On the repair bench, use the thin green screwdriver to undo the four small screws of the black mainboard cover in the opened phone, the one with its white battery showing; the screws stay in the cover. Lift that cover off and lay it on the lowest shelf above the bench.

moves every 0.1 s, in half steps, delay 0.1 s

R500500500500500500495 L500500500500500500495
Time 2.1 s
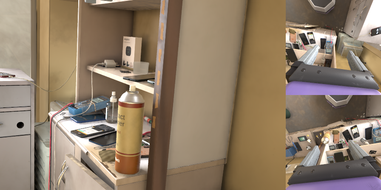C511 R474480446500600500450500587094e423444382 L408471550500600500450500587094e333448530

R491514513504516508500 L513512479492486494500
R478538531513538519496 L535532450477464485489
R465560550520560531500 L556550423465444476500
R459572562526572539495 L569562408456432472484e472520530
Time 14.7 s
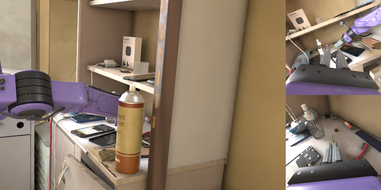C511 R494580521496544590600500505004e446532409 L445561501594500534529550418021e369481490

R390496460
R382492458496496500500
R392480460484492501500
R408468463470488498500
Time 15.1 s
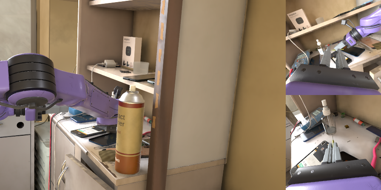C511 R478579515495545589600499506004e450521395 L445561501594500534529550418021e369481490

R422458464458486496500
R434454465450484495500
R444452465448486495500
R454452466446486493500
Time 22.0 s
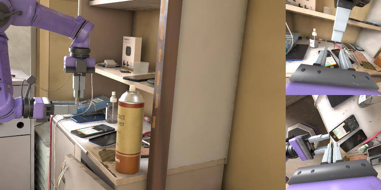C511 R453554500500600500594500534007e415491426 L452564500591506540540499408049e372489509

L514546503483468525511
L514546503483466525500
L514546503483466527510
L514544501483468527500
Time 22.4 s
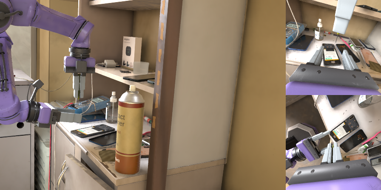C511 R454554500500600500594500534007e415491426 L454572501581522554556498417070e375494511

L514544501483468527510
L512544501483468527500
L510538499485472523500
hold
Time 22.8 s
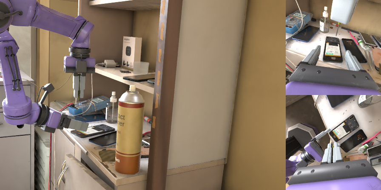C511 R454554500500600500594500534007e415491426 L456578501567537564569500428080e379500510

hold
hold
L500502500
hold
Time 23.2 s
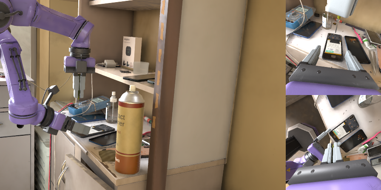C511 R454554500500600500594500534007e415491426 L456580501563541566572500431080e379501510

hold
L502512502
L502522502
L502522502
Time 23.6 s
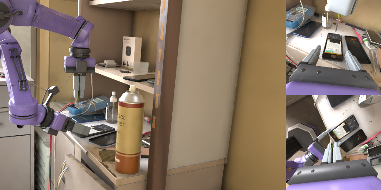C511 R454554500500600500594500534007e415491426 L456581501563541566572500431080e380502510

hold
hold
L498504500
R500500500
L498504500500500502497
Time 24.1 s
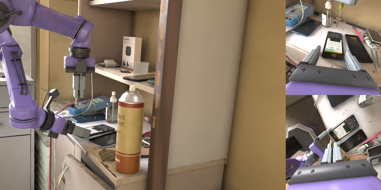C511 R453554500500600500594500534007e415491426 L457583501563540566572500431080e381503510

hold
L498504500500500502497
L498504502500500502497
hold
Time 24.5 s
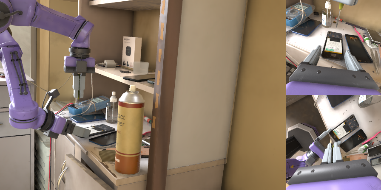C511 R453554500500600500594500534007e415491426 L457583501564540566572500431075e381503510

L498504502500500502497
hold
L498504502500498502497
hold
L498504502500500502497
L498504502500500502497
hold
L498504502500500502497
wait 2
R502512506 L482504497500506502500
